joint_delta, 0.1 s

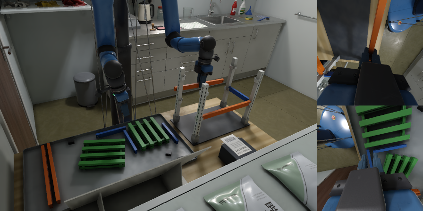R joints 28 -4 109 11 -106 -97, 383 -332 130, 6 18 -98, 95 -31 0, 21. L joints -17 14 96 0 -110 -93, 498 88 177, 0 0 -100, -94 35 0, 12. Torso joints 845. Base. Camera 1064 -825 730, -57 60 -56, 70 71 5

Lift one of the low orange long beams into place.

R533489456417564439500 L500500501500499500489 B500500500
